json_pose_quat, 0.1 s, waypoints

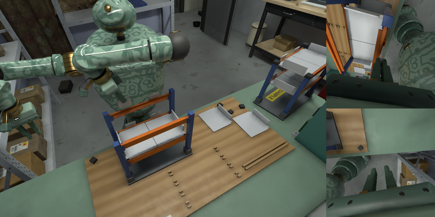R 392 -381 295, 0 0 -100, 41 -91 0, 21. L 341 -32 348, -8 34 -94, -97 -25 -1, 4. Base. Camera 883 43 813, -69 11 -71, 20 98 -5
{"right": {"position": [0.392, -0.381, 0.295], "rotation": [0.001, 0.978, 0.209, 0.000], "gripper": 0.021}, "left": {"position": [0.341, -0.032, 0.348], "rotation": [0.110, -0.780, 0.601, 0.137], "gripper": 0.004}, "base": [0.000, 0.000, 0.000]}

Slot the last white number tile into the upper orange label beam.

{"left": {"position": [0.341, -0.033, 0.347], "rotation": [0.107, -0.782, 0.597, 0.140], "gripper": 0.000}}
